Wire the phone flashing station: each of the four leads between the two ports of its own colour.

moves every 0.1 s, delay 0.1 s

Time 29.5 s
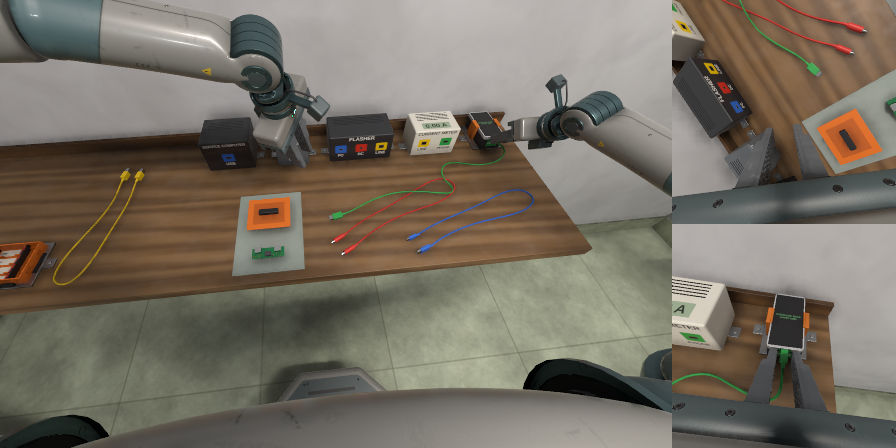C555 R616628414493573568599500511023e652576288 L482606370512594533468535412030e395522322

R498475480500499500500
R486474475500493500527
R465478470500483500500
R445484466500474500500
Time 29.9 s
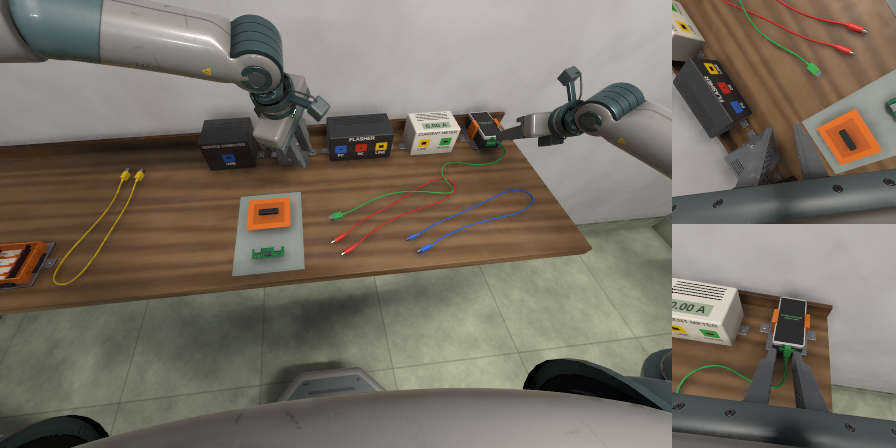C555 R614620407490573568599500515041e655572284 L482606370512594533468535412030e395522322

R432490465500468500500
R426492465500466501500
R424494465501465501500e497500507
R424494465501464501500e493505513
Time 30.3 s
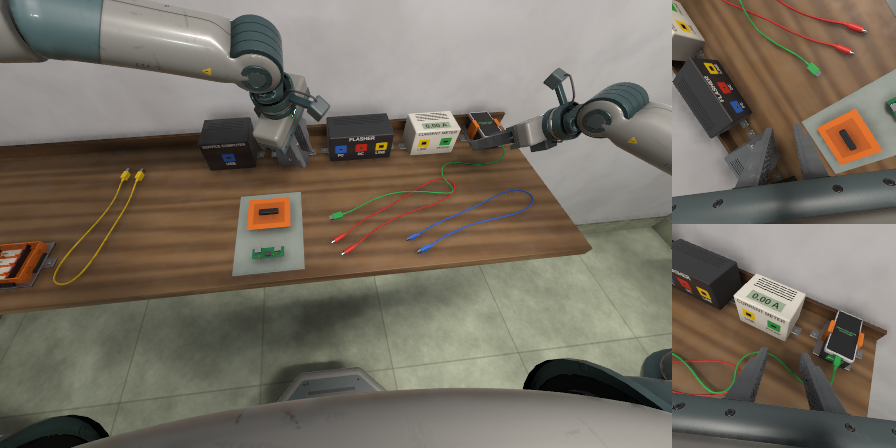C555 R592617396467573560587500549050e657569281 L482606370512594533468535412030e395522322

R423494464501464501500
R423494464500464501500
R423494465500464501500
R424494465500464501500
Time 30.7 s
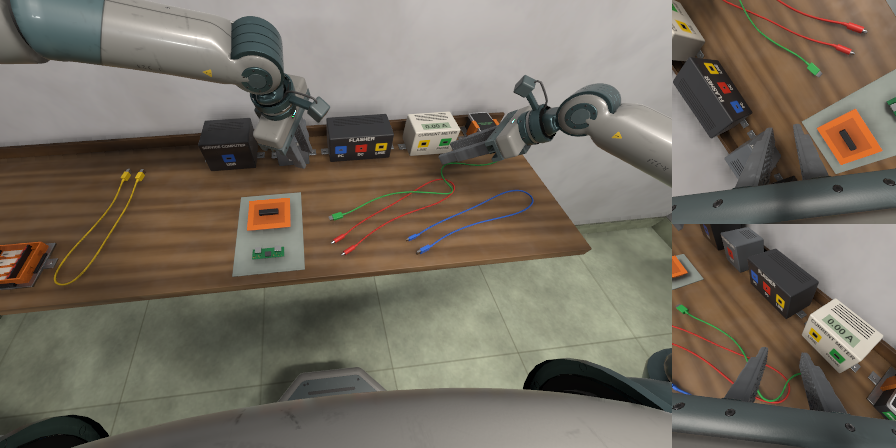C555 R566616384444572541559500581050e655572286 L482607370512594533468535412030e395522323

R424494465500464501500
R424495464500464501500
R424496464500464501500
R427501466500465501500
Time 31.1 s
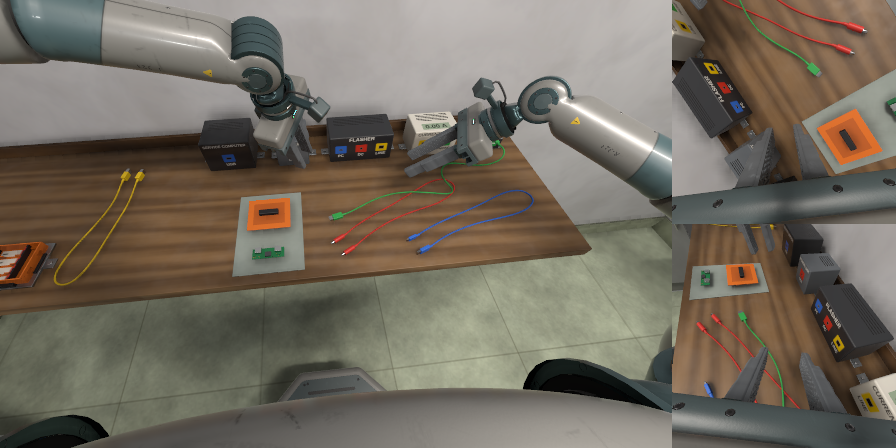C555 R540614372432572514520500598050e645579299 L482607370512594533468535412030e395522322

R432509468500467501500e451519547
R441521472500470500500
R451532477500475500500
R463537482500480500500
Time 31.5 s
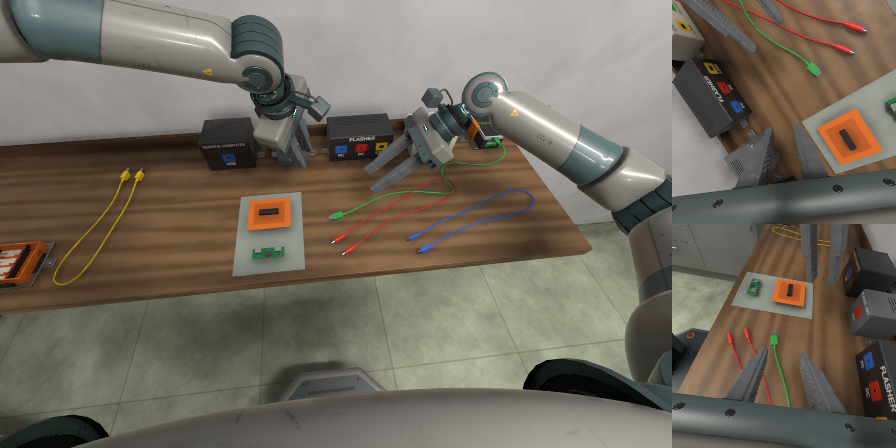C555 R518618362431571487481500598050e630585314 L482606370512594533468535412030e396522322

R473538486500484500500
R482528490500489500500
R490516494
hold
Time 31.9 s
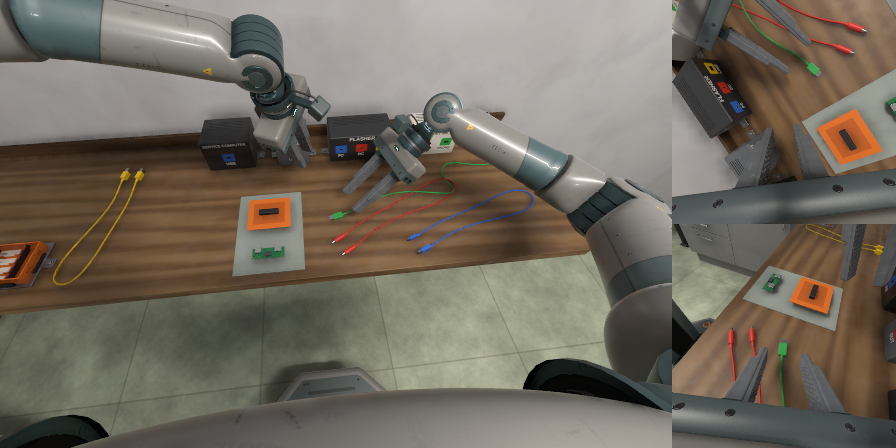C555 R508630357434571474463500593050e618593320 L482606370512594533468535412030e396522322

hold
hold
R495505497500501500478
R489511495
R485516493
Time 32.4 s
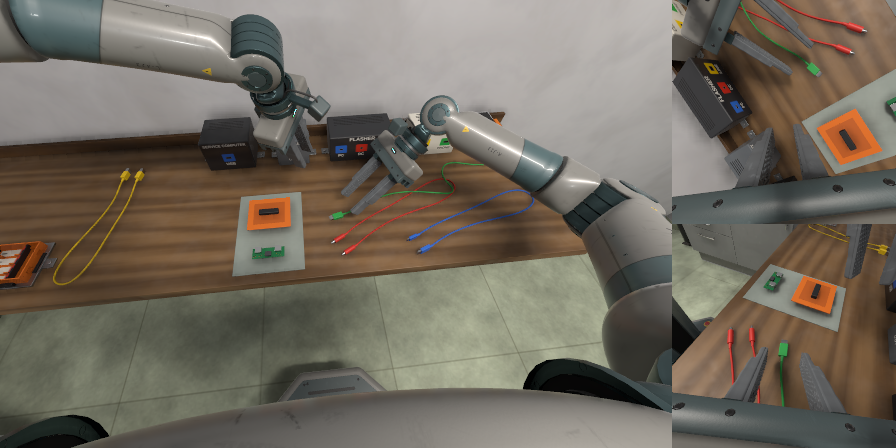C555 R508631357434571474463500593041e617594320 L482606370512594533468535412030e395522322

R484516492
R486513494
R489510495
R493506496
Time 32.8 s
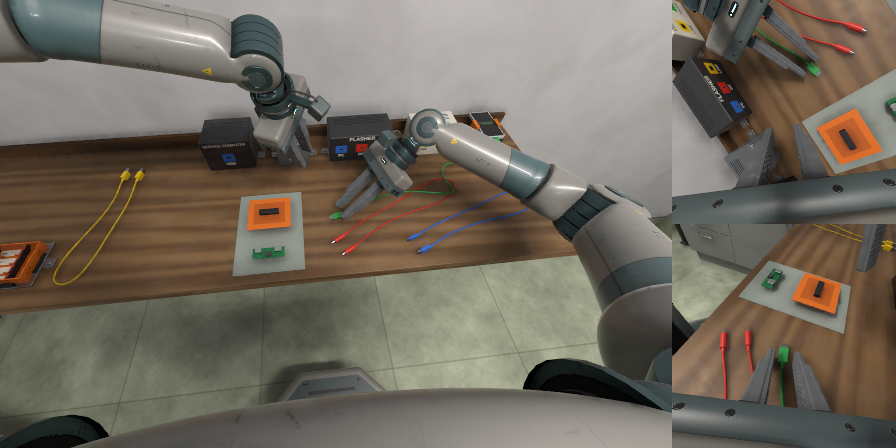C555 R503637355434571474464500593028e615597320 L482606370512594533468535412030e396522322

R496504497500501500472
hold
hold
hold
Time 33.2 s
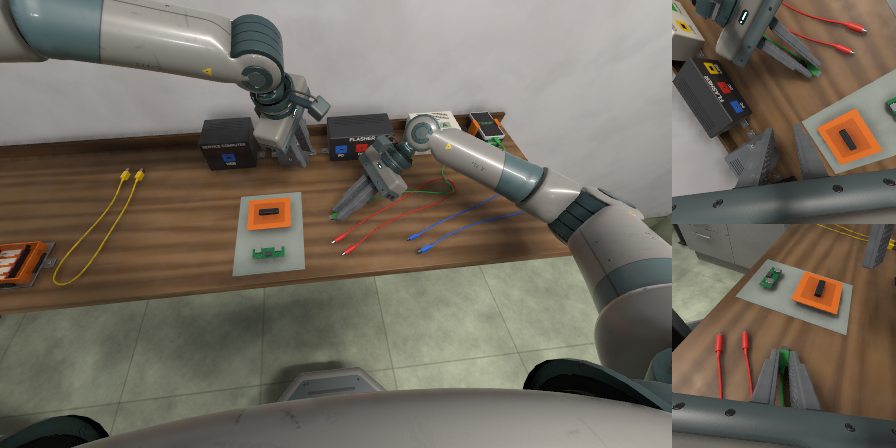C555 R501639354434571475464500593015e614599320 L482606370512594533468535412030e396522322

R499499499
R500493499
R500484499
R504470502501502500500
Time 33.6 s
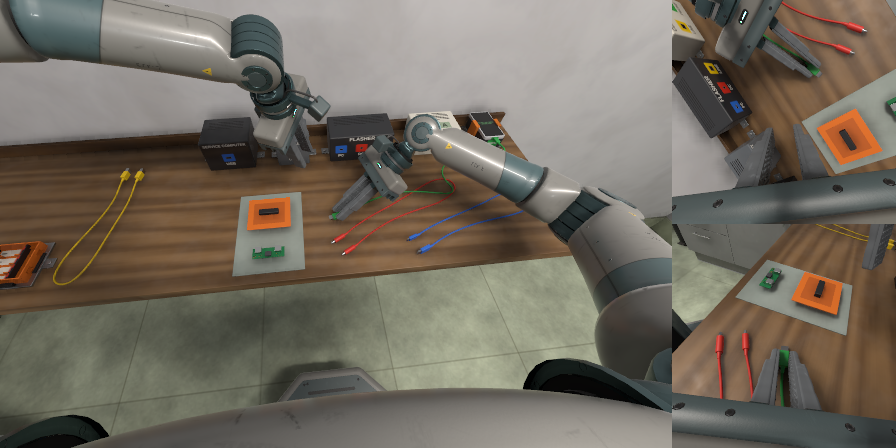C555 R501637354434571475464500593015e614598321 L482606370512594533468535412030e396522322

R510458505501506500500
R519447511500513500500
R529442516500519501500
R541449523500526501500
